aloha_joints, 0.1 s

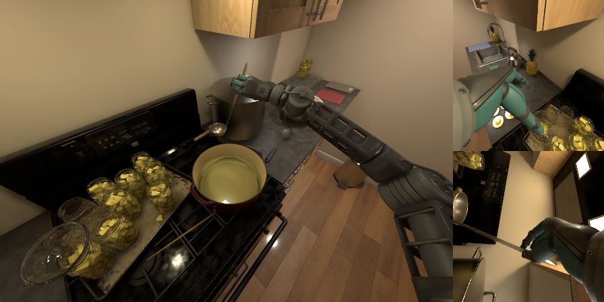R joints 78 56 -64 82 -40 18 60, 753 -275 365, 98 9 -19, -1 91 40, 5, tips 17 39 124, 27 50 124, 3 69 126, -13 53 123. L joints 9 136 30 129 107 -97 152, 386 323 396, 52 -1 -86, 10 -99 7, 96, tips 15 12 123, 21 -106 124, 4 -106 125, -13 -107 122. Torso joints 438. Base. Head -21 46. Camera 235 -28 609, 65 -24 -72, -35 -94 0
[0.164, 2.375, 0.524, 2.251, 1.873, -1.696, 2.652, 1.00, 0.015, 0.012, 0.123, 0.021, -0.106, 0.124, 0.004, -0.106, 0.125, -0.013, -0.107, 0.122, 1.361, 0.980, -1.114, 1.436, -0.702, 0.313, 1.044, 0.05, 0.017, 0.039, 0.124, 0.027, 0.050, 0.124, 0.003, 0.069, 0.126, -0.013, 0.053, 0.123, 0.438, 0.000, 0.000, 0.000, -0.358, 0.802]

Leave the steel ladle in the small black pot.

[0.164, 2.374, 0.524, 2.251, 1.873, -1.696, 2.652, 1.00, 0.015, 0.012, 0.123, 0.021, -0.106, 0.124, 0.004, -0.106, 0.125, -0.013, -0.107, 0.122, 1.366, 0.986, -1.133, 1.450, -0.713, 0.294, 1.055, 0.00, 0.019, 0.068, 0.110, 0.020, 0.037, 0.117, 0.003, 0.069, 0.126, -0.012, 0.045, 0.119, 0.438, 0.000, 0.000, 0.000, -0.357, 0.802]
